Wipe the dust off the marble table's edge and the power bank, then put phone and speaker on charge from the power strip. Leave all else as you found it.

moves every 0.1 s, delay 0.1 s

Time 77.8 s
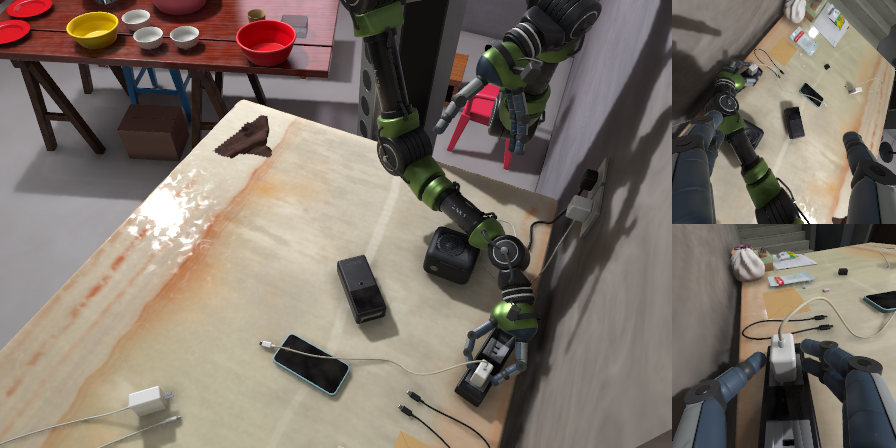C552 R575729341445543428421501561039t500471646i512527646m488527646e543698464 L564640409475582448404471500126t500575645i512426647m488426647e604679471

R501498502
R506494509
R510489516
R511481523
R507474525
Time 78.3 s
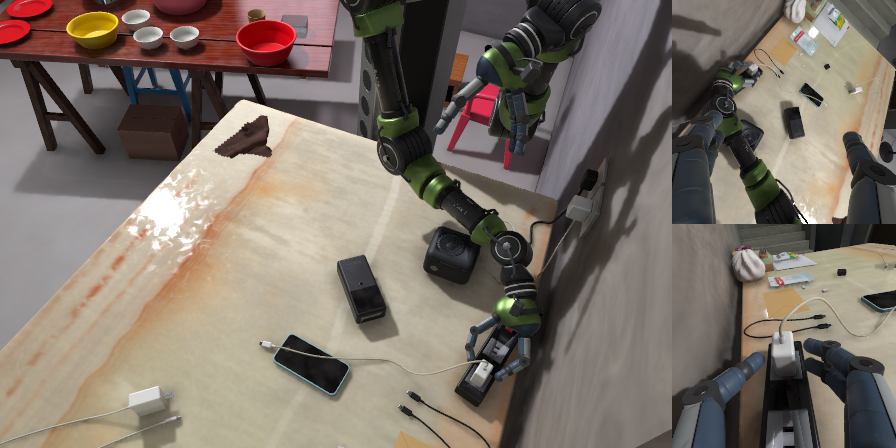C552 R577727344445543428421501561042t500470646i512529647m488529646e543699465 L564640409475582448404471500126t500575645i512426647m488426647e604679471

R500464526
R492458525
R489459521
R490466517
R493477511
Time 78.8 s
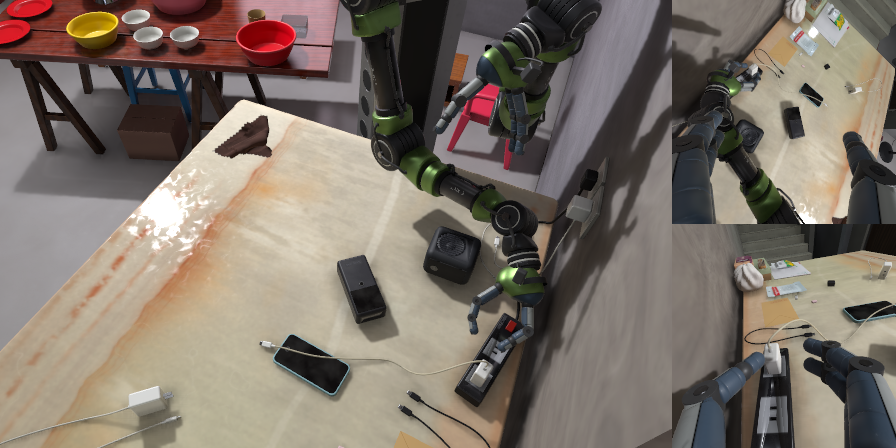C552 R576715353445543428421501561042t500470646i512529647m488529646e540702471 L564640409475582448404471500126t500575645i512426647m488426647e604679471

hold
hold
hold
hold
hold
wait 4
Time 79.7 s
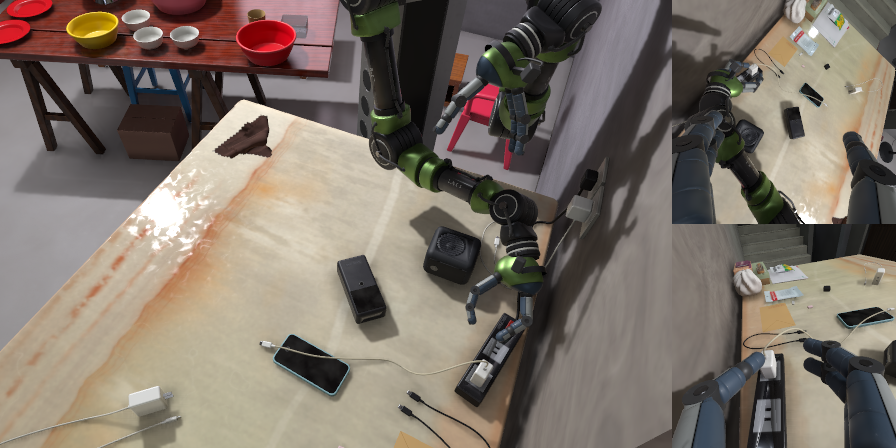C552 R574709355445543428421501561042t500470646i512529647m488529646e539702473 L564640409475582448404471500126t500575645i512426647m488426647e604679471

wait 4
R498499503503500495500
R494500505506501489500
R490500507511502481500
R487500508514503474500
R486499508518504468500
R486500508520504465500
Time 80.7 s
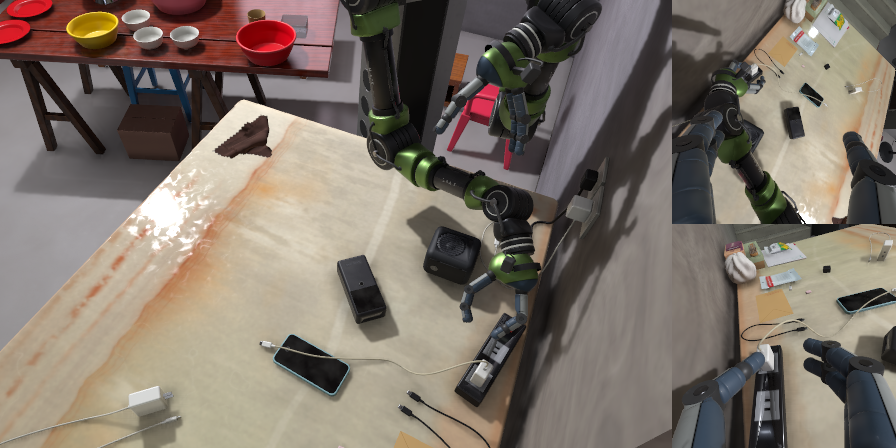C552 R572710357452558434423508563042t500470646i512529647m488529646e537703473 L564640409475582448404471500126t500575645i512426647m488426647e604679471

R486499508521504463500
R486499508521504463500
R486499508520504464500
R486500508518504467500
R488500508514503474500
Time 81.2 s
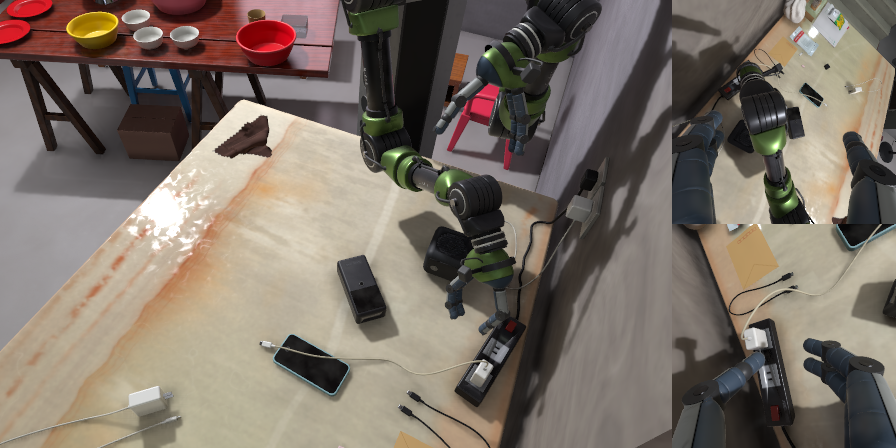C552 R567711360482587453434524571042t500470646i512529647m488529646e532702469 L564640409475582448404471500126t500575645i512426647m488426647e604679471

R490500507511502481500
R494500505507501488500
hold
hold
hold
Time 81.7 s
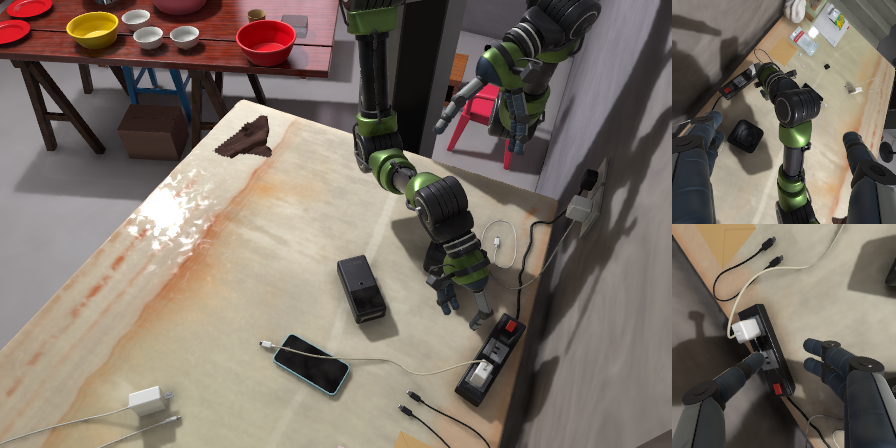C552 R564712362510595469445531578042t500470646i512529647m488529646e528703468 L564640409475582448404471500126t500575645i512426647m488426647e604679471

hold
hold
B501500498
B503499490
B505498478
B508496466
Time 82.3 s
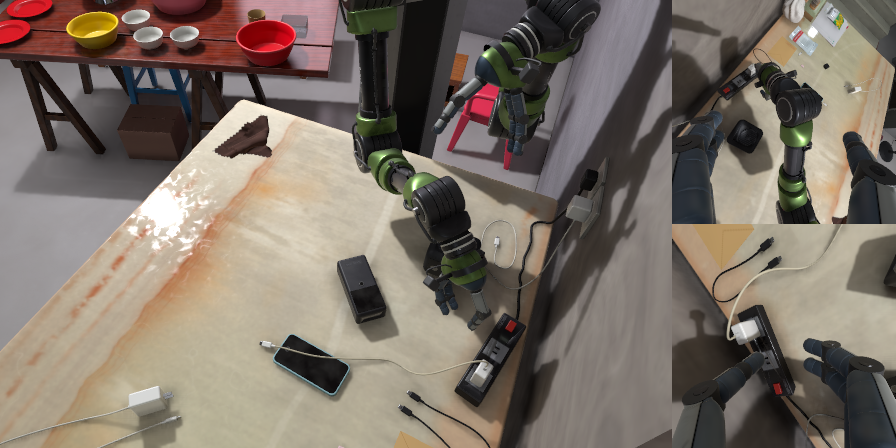C552 R562712362510595469446531578042t500470646i512529647m488529646e527703468 L562640409474582448404471501126t500575645i512426647m488426647e603679470

B511495456
B514494447
B515493439
B517492432
B518492427
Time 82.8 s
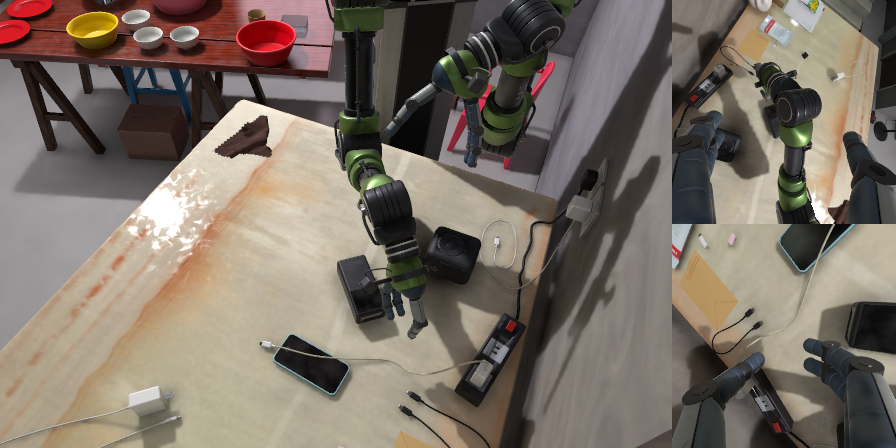C552 R531712358504595468461531587042t500470646i512529647m488529646e515702469 L539640404466582453406471518126t500575645i512426647m488426647e590679457

B519492424
B519491423
B519491423
B518491425
B517492428
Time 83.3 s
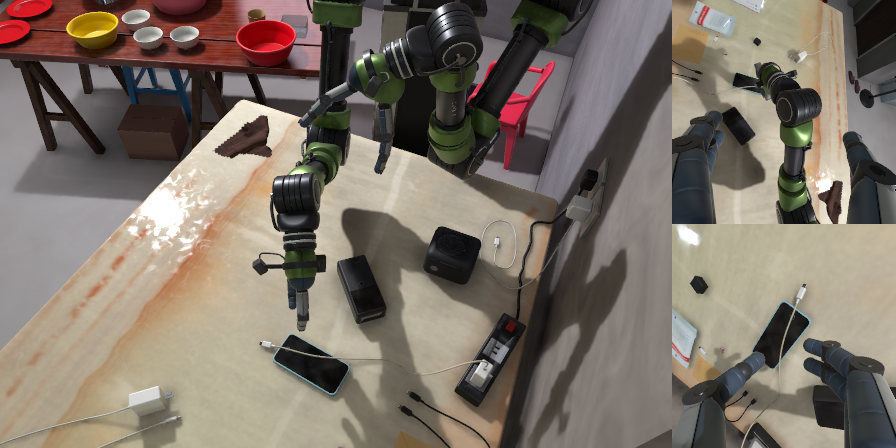C552 R480712364495595468487531594042t500470646i512529647m488529646e496703474 L502640406454582465415471544126t500575645i512426647m488426647e565679442

B516493434
B515494442
B513494450
B510495460
R501499501 B507497471
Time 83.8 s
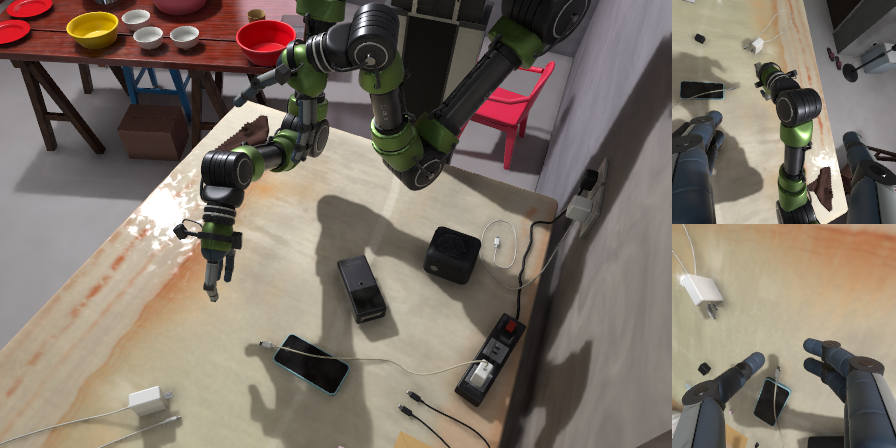C552 R441712380488595470510531595042t500470646i512529647m488529646e483703483 L471640415447582477428471563126t500575645i512426647m488426647e542679435

B504499482
hold
hold
hold
hold
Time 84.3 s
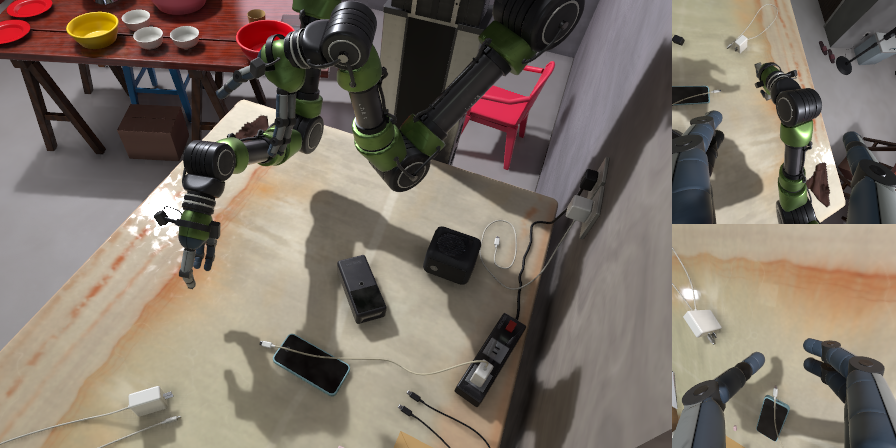C552 R432712385486595471515531594042t500470646i512529647m488529646e480703486 L465640419446582480432471567126t500575645i512426647m488426647e536679435

hold
hold
hold
hold
L505506498494501501500t500495500i500505500m500505500
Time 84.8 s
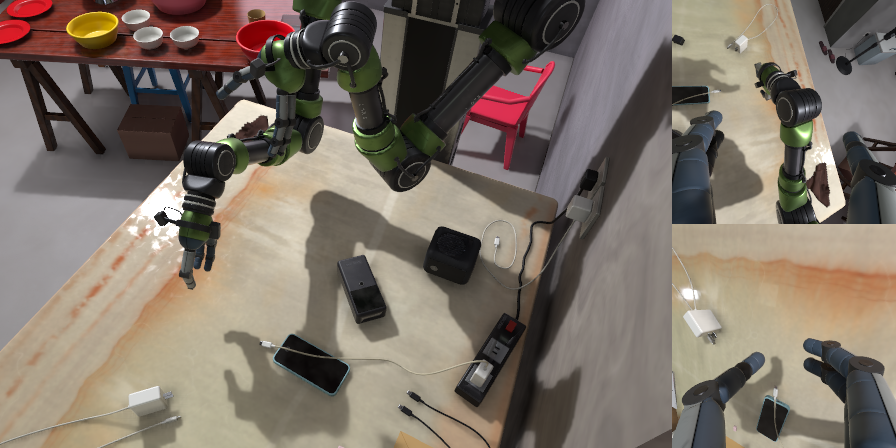C552 R432712385486595471515531594042t500470646i512529647m488529646e480703486 L464640419446582480432471567126t500575645i512426647m488426647e536679435

L509514495488502502500t500488500i500512500m500512500
L514525492479504502500t500488500i500512500m500512500
L519532490472506503500t500489500i500511500m500511500
L522537489466508502500t500489500i500511500m500511500
L524539488462509502500t500489500i500511500m500511500
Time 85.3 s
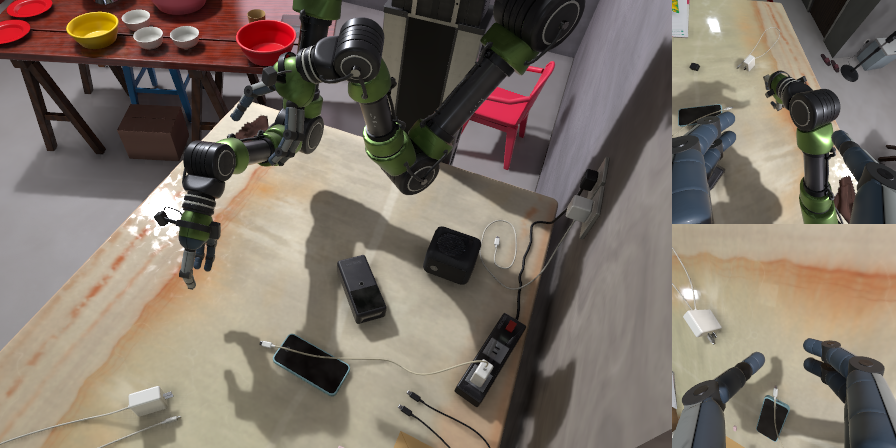C552 R432712385486595471515531594042t500470646i512529647m488529646e480703486 L468648415442574465436485575103t500561646i512441647m488441647e542686438

L524538489460511500500t500489500i500511500m500511500
L523536489459512498500t500489499i500511498m500511498
L521534489459513496500t500489495i500511494m500511494
L520533488459513495500t500489490i500512489m500512489
L518532488460514494500t500487485i500513486m500513486
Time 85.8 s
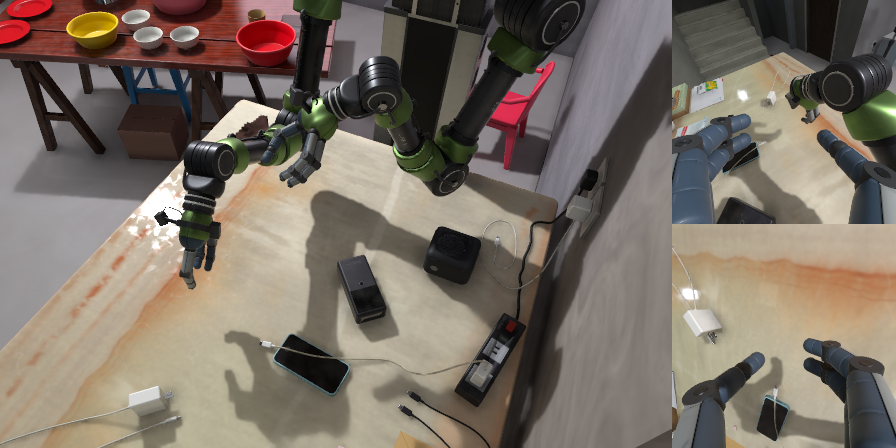C552 R432712385486595471515531594042t500470646i512529647m488529646e480703486 L476662410435548441448529581067t500543643i512459643m488459643e563700450

L517530488460515492500t500489488i500511489m500511489
L516529488461516491500t500489493i500510494m500510494
L515528487462516489500t500490497i500509498m500509498
L513527486463517488500t500494500i500505500m500505500
L512526486463518486500t500495500i500505500m500505500
